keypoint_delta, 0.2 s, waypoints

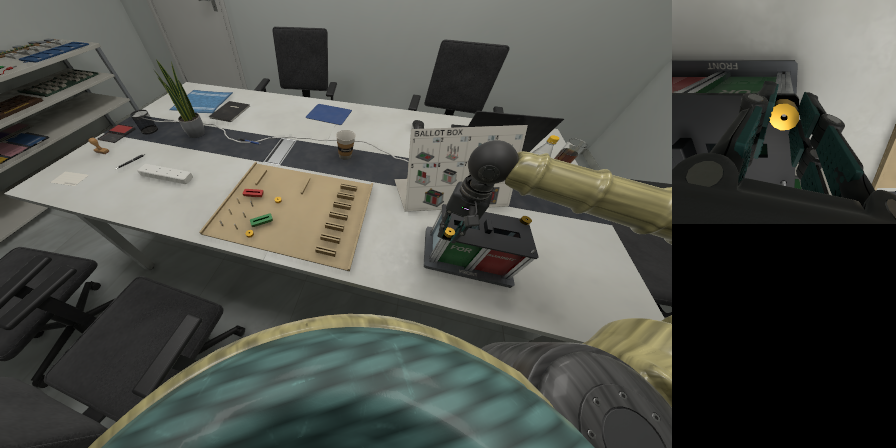R 320 538 412, 0 100 1, -85 0 53, 24. Base. Head -15 51. Camera 712, 0 78 63, 100 0 0

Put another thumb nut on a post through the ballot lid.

R500502499472500507526500494 B500500500 E500500
